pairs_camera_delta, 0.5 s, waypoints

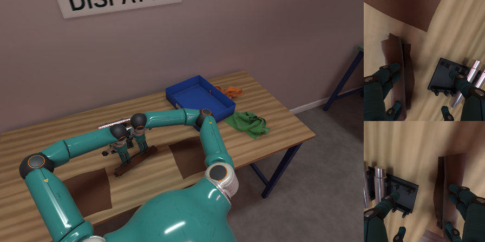R -232 116 1147, -21 49 85, 63 73 -27, 100, tips 0 -59 146, 12 57 146, -12 58 147. L -308 163 1102, -21 49 84, -63 -73 27, 99, tips 0 59 146, 12 -57 147, -12 -57 147. Base. Camera 977, 1 -69 -72

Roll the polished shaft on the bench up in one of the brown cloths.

R: position x=-11 y=-7 z=+10 rotation rx=+1.0 ry=-0.8 rz=+0.7 grip=+1 thumb thumb_x=+0 thumb_y=+0 thumb_z=+0 index index_x=+0 index_y=+0 index_z=+0 middle middle_x=+0 middle_y=+0 middle_z=+0 | L: position x=-10 y=-9 z=+9 rotation rx=+1.1 ry=-0.8 rz=+0.7 grip=+1 thumb thumb_x=+0 thumb_y=+0 thumb_z=+0 index index_x=+0 index_y=-1 index_z=+0 middle middle_x=+0 middle_y=-1 middle_z=+0
